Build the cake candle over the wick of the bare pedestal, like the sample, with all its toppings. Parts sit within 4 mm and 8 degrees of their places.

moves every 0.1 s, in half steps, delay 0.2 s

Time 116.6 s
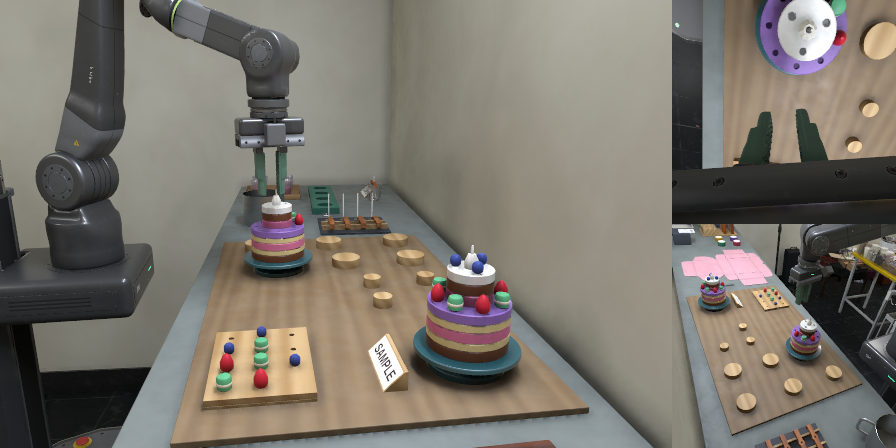C515 R474547464500600500590500544023e404442503

R505540405500478500500
R502540407498480500500
R502540407498480500500
R504540407498478500500
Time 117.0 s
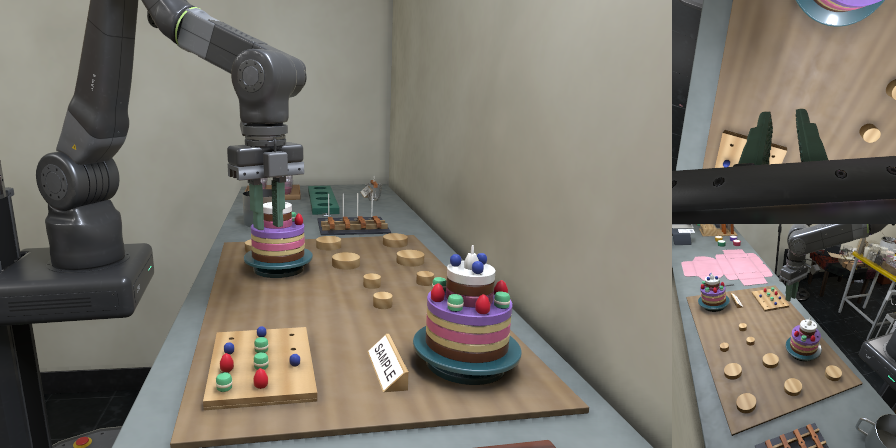C515 R476557443500600501581500558023e414449492

R504540407498478500500
R502538407498478498500
R502538407500478498500
R503536413500480500500
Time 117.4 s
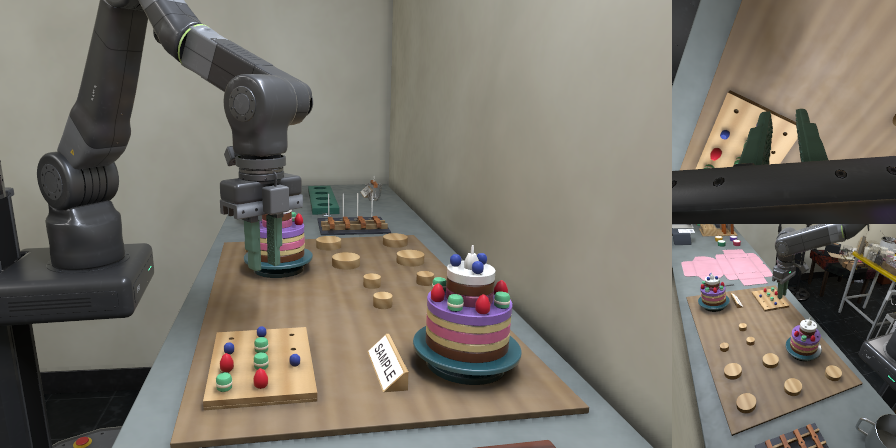C515 R477565424500600500572500570023e422458478

R504530431498484500500
R501520453498490500500
R498508477498494500500
R497500493
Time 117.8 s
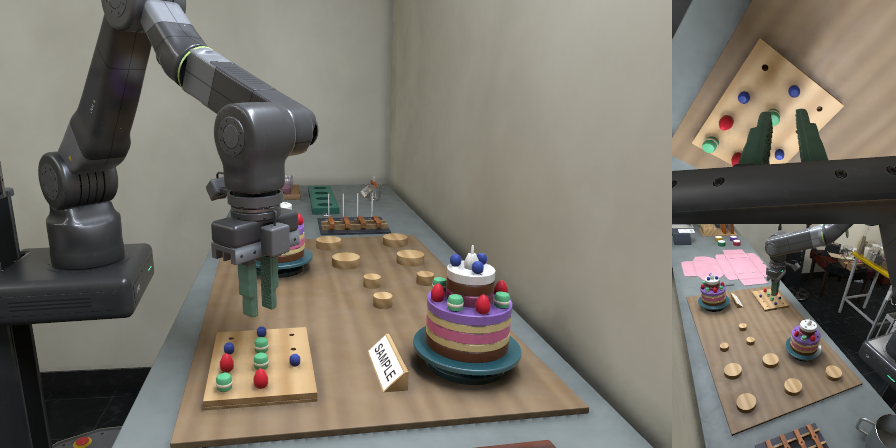C515 R478572407500600501561500579023e427467467

hold
hold
hold
hold
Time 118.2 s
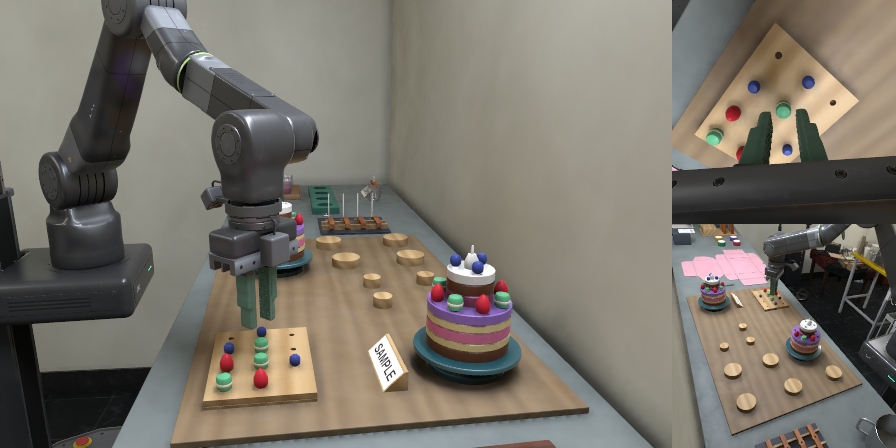C515 R478573405500600500560500580023e427467467

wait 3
R498518502500500500506
R498540500
R498542500
R498532502
R498516502
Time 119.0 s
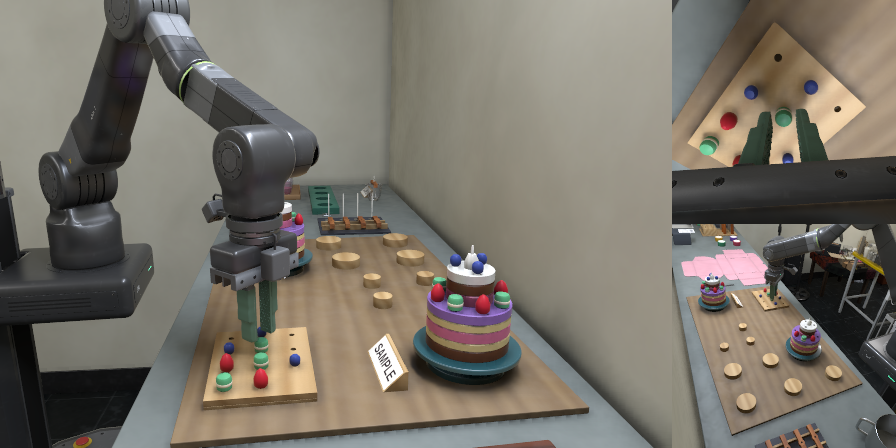C515 R478581405500600500560500580029e429470465

R500504502
hold
R498498502
hold
hold
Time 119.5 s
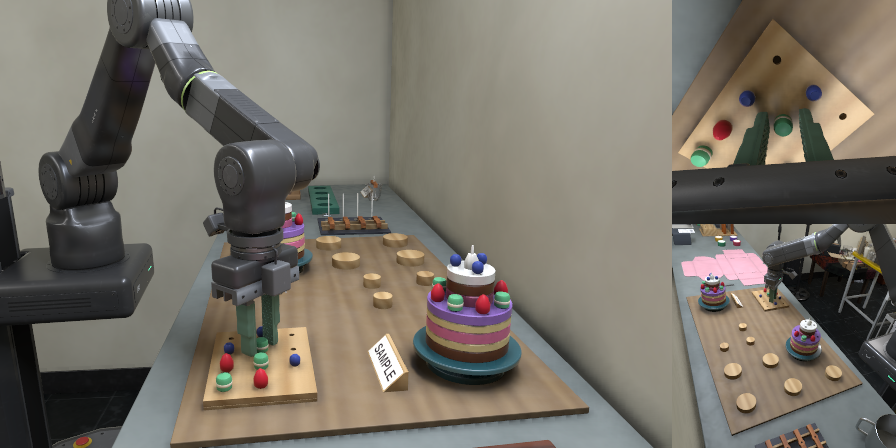C515 R478582405500600500560500580029e430471464

hold
R498498502500500500484
hold
hold
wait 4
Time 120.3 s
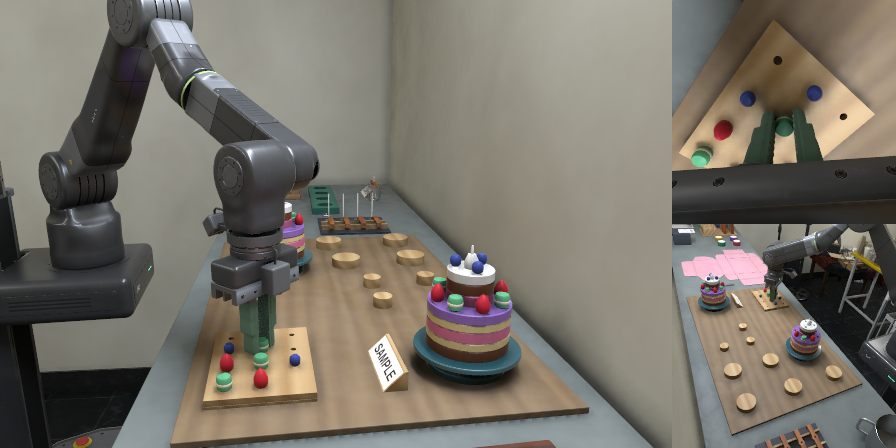C515 R478582405500600500560500580017e430471464

R498498502500500500494
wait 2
R498472508
R496446518
R492436547
R487440575
R486446591
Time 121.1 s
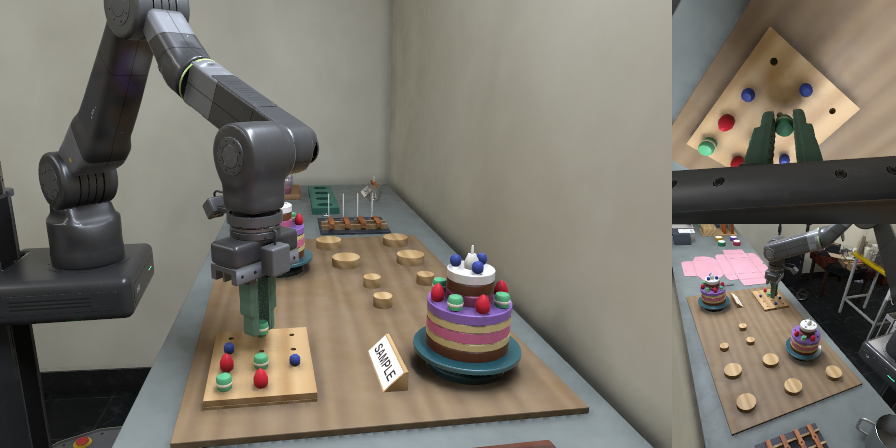C515 R477574409500600500560500580017e426465469

R485452595
R485456595
R485456597
R485456597
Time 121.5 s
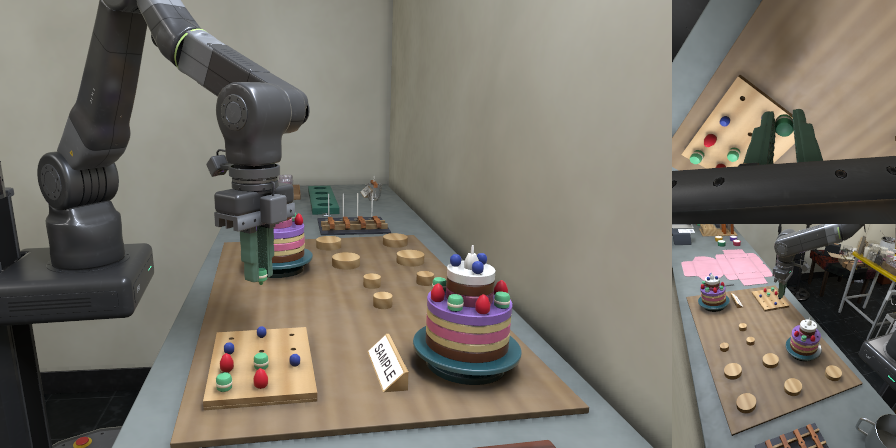C515 R474562432500600500560500580017e418453484

R485456597
R487458597
R487458597
R485458597
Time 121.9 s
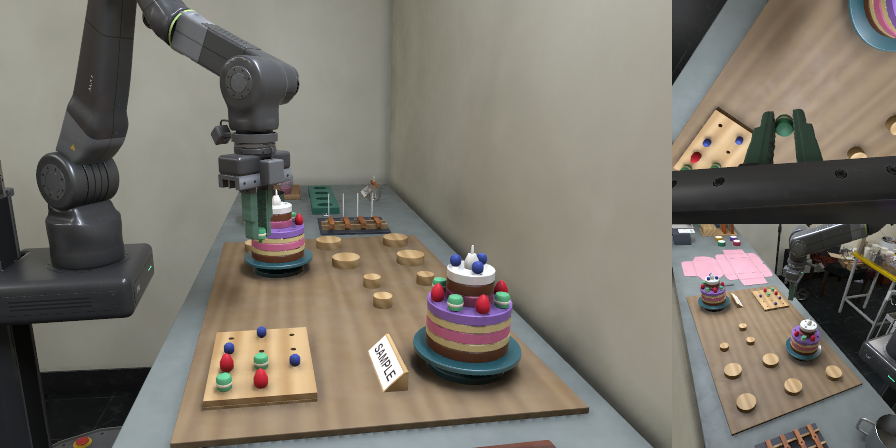C515 R471553451500600500560500580017e408445497

R485458597
R485456597
R484458599
R486464599
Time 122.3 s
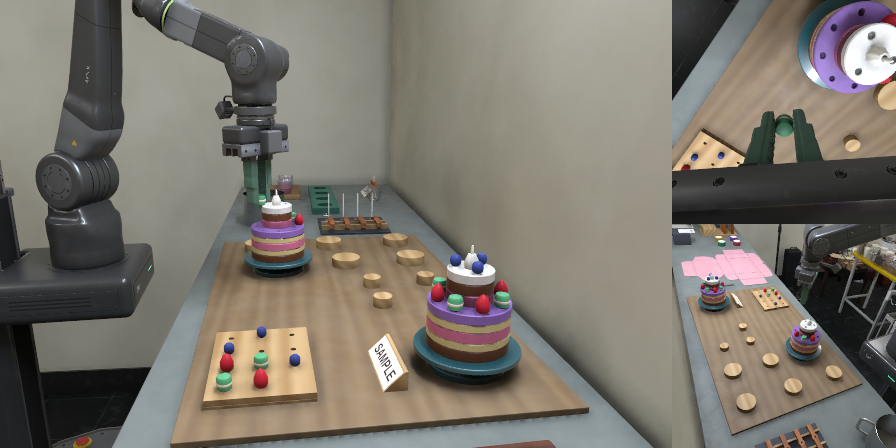C515 R468544472500600500560500580017e396439508

R486476599
R486508589
R489540575
R495552546
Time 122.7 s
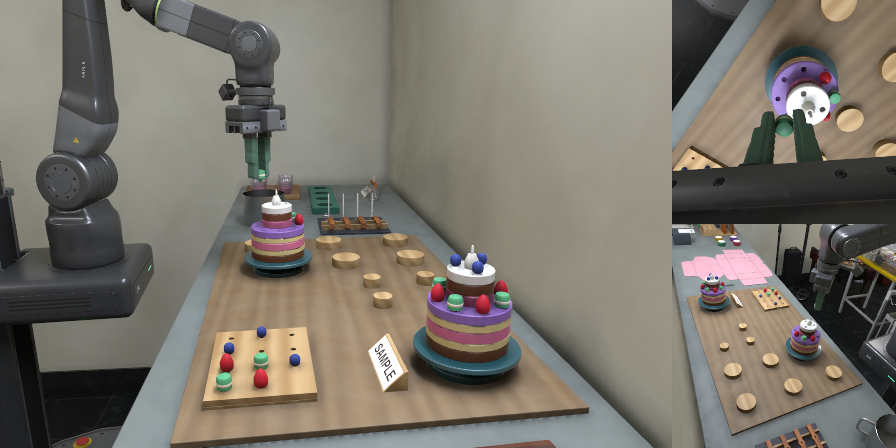C515 R465540494500600499560501580017e387437514

R498548518
R499528504
hold
hold
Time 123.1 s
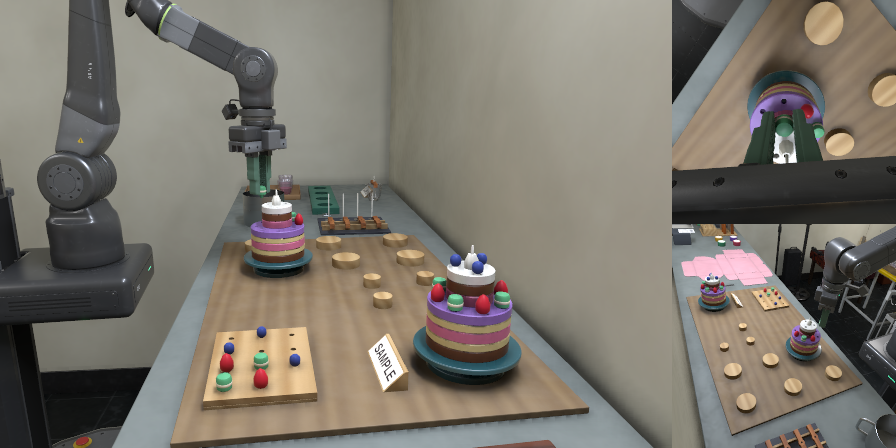C515 R465550500500600500560500580017e391438515

hold
R498500500
R498508500
R498524498
R498538498
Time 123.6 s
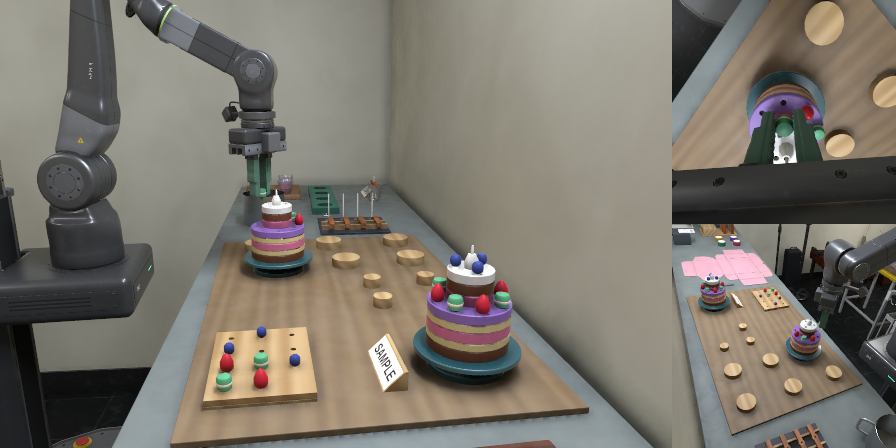C515 R465551500500600500560500580017e391438515

R500542500
R500536500
R498526500
R498518500
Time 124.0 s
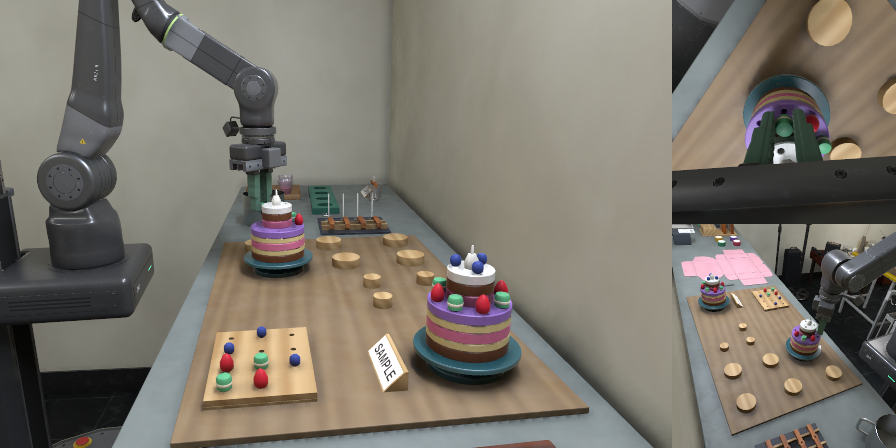C515 R465560499500600500560500580017e397439515

R498514502
R500510502
hold
R498502500
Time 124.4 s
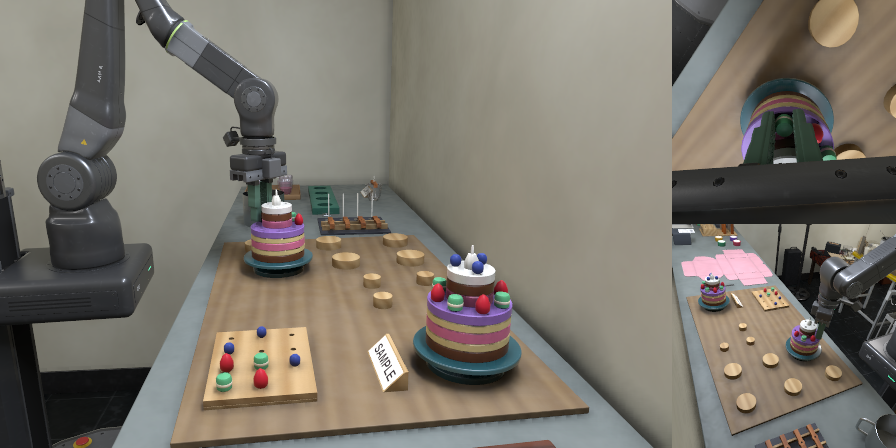C515 R465563500500600500560500580017e400440515

hold
hold
R498502500500500500510
R498502500500500500507
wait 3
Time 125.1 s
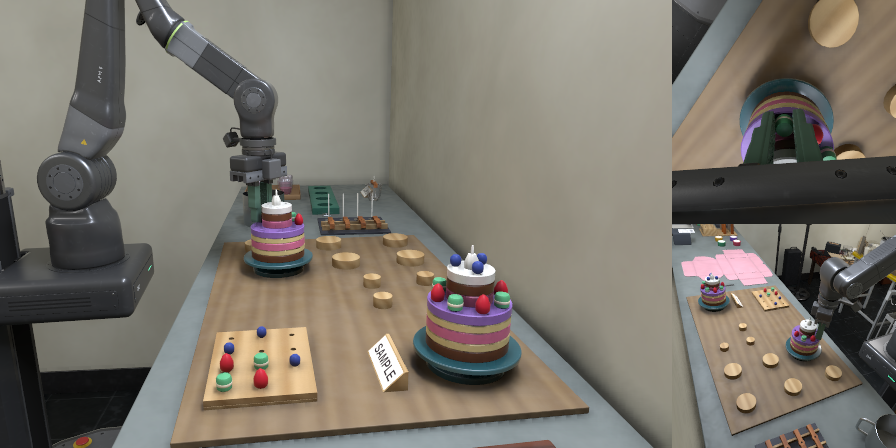C515 R465563500500600500560500580024e400440515

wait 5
R500500500
hold
hold
hold
R498470500
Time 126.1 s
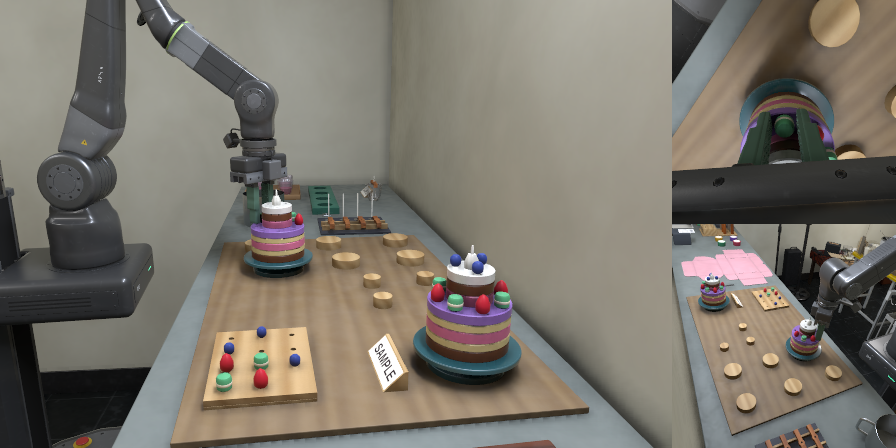C515 R465563499500600500560500580024e400440515

R498438500
R497412495
R499402485500498500500
R500412457500490500500
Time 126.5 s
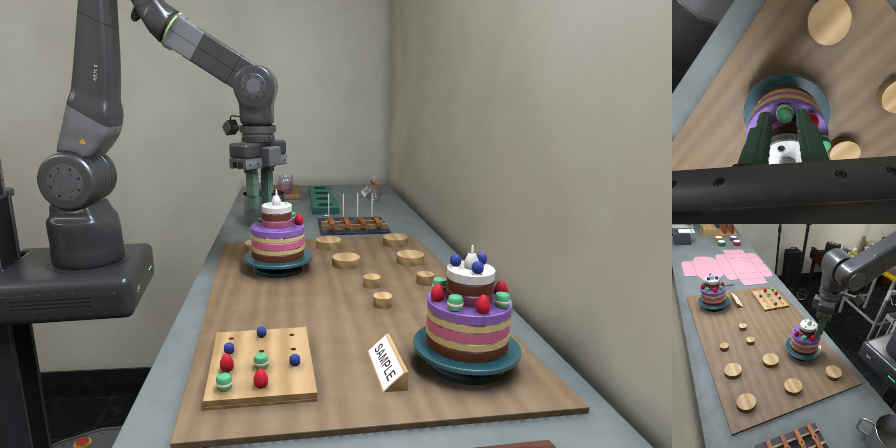C515 R465548499500600500560500580024e392438515

R502436427500484500500
R504476407500482500500
R504510397500478500500
R505530395498478500500
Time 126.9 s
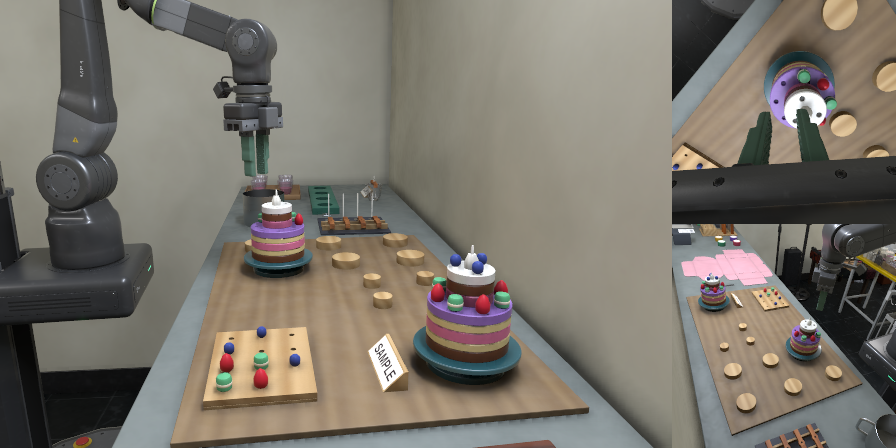C515 R465538482500600501550499587024e387437512

R502538396498478500500
R502542398498478502500
R502542398498478500500
R504542399498478500500
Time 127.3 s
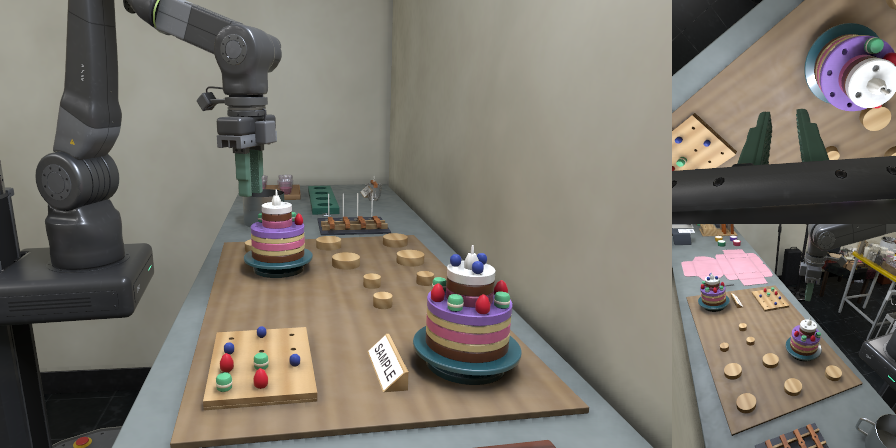C515 R466545462500600501536500593024e398440504

R504542397498478500500
R504542399498478500500
R502540398498480500500
R502540398498480500500
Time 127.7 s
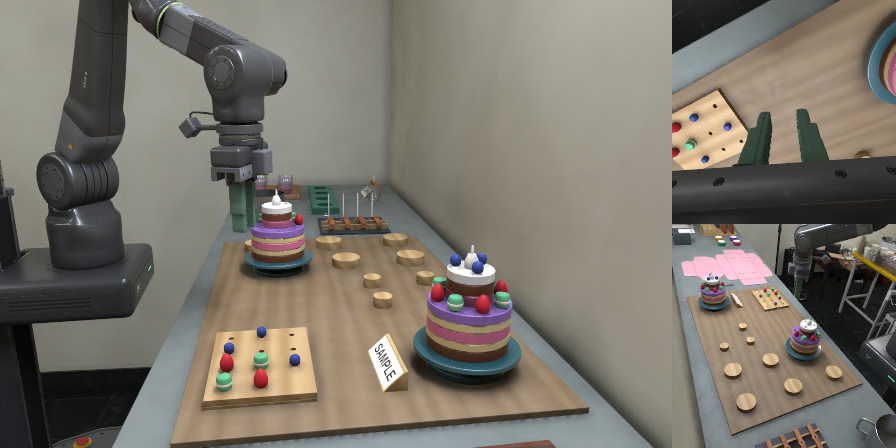C515 R467556436500600500518500598024e409446491

R502540400500478500500
R504538401500478500500
R504538401498480500500
R502538400498480500500
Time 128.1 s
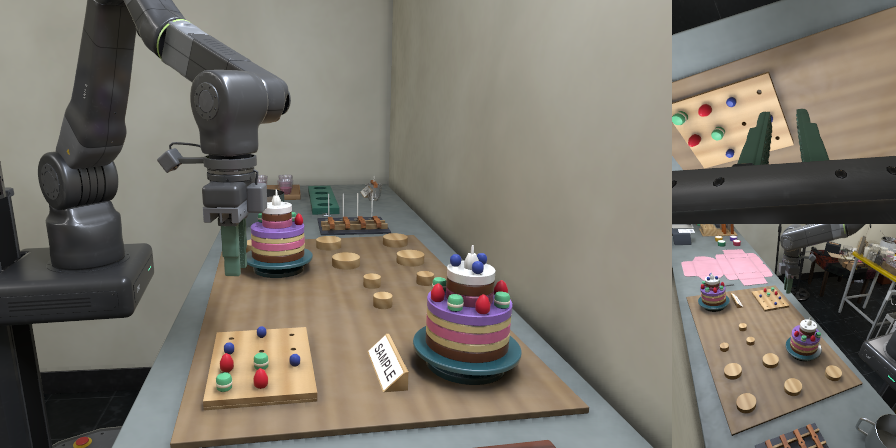C515 R468564416500600501504499600024e417456476

R500538406498480500500
R501530425498482500500
R500520447498488498500
R499508473
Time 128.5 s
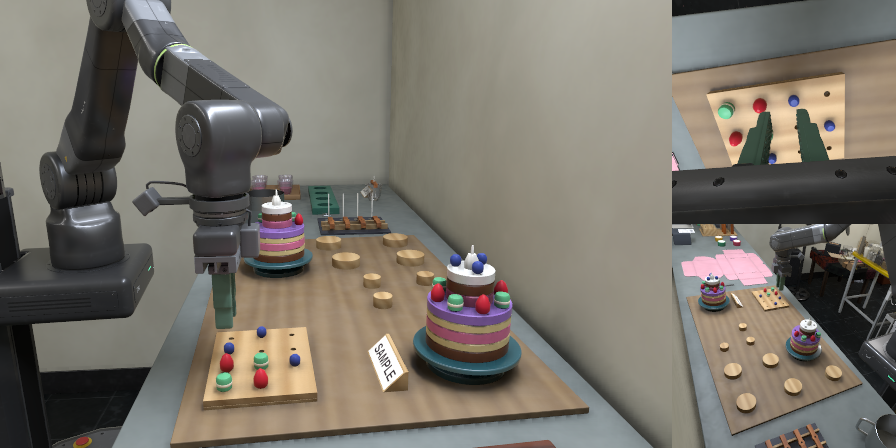C515 R469572394500600500487499599024e423467462

R499500494498498500500
R500498502
R500498502500500500500
hold
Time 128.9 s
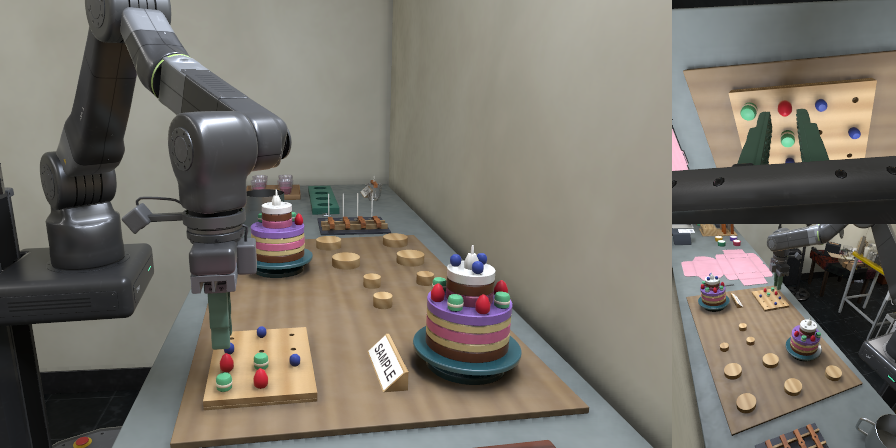C515 R469573392500600500486500599024e424469459

hold
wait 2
R497498504
R499498504
hold
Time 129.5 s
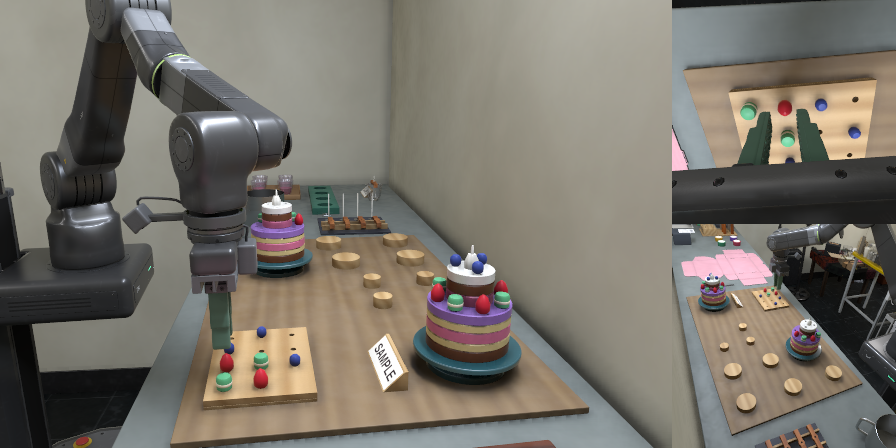C515 R469573392500600500486500599024e424469459

hold
R498498502
hold
R496510501500500500504
R496530501
R496540501
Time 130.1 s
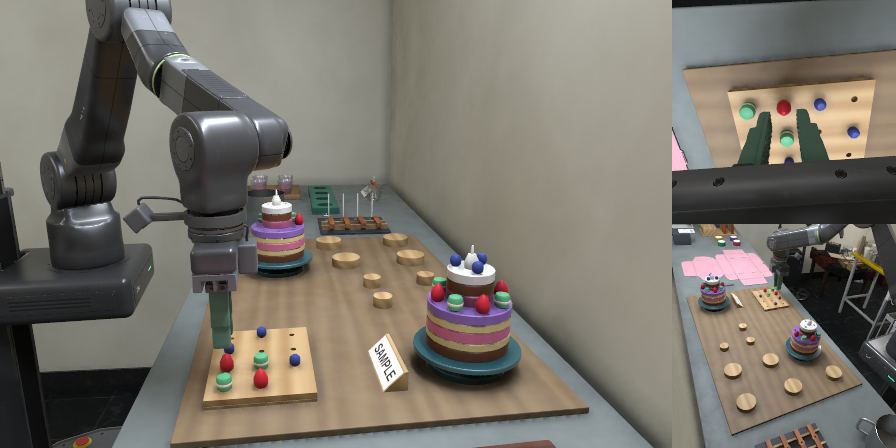C515 R469573392500600500486500599024e424470459

R498538502
R498526502
R498510502
hold
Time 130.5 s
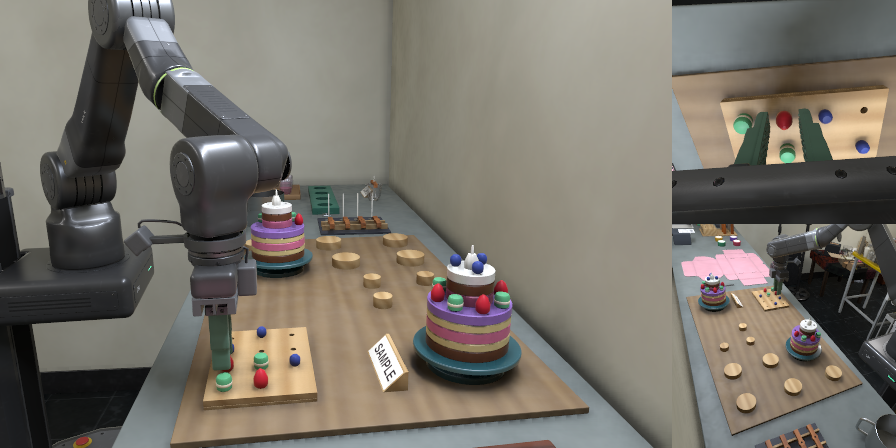C515 R468582392500600500486500599028e426473457

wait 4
R500498502500500500484
hold
hold
R498498502
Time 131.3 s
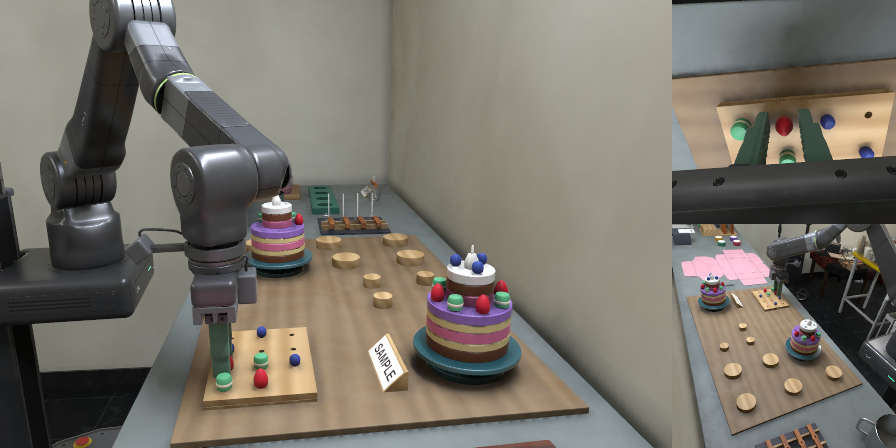C515 R468582392500600500486500599028e426473457

hold
hold
hold
hold
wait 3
